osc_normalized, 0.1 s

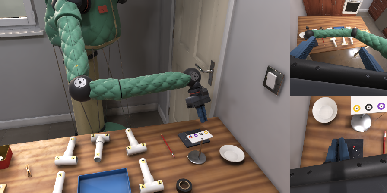R 902 -296 933, 47 -27 -84, -48 -88 1, 6. L 463 -39 1500, 30 -81 -50, -94 -34 -1, 110. Camera 1092 -1199 1590, -42 75 -51, 87 49 0

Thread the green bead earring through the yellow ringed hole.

[0.003, -0.007, 0.128, 0.026, 0.067, 0.000, 0.91, 0.002, 0.001, -0.001, 0.000, 0.000, 0.000, -1.00]
